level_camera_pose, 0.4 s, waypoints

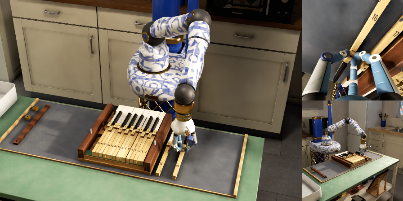R 128 1152 1407, 1 100 0, -96 1 29, 6, tips 0 -15 146, 5 7 142, -5 8 142. Base. Camera 1197, 0 55 83, 100 -1 0
R532788602501600500404501529006t500500500i500500500m500500500 B500500500

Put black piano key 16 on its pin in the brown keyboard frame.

R532781602501600500404501529012t500524486i480484483m519484483
